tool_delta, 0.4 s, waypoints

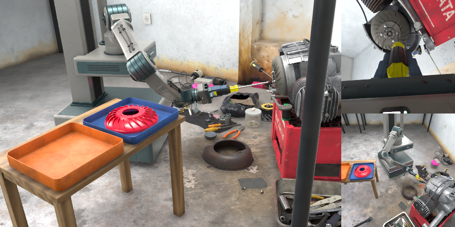R 217 615 1575, 98 -18 -12, 22 82 53, 31. Base. Camera 952, -2 42 91, 100 6 0

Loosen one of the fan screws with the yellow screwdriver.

R503500502500500510490
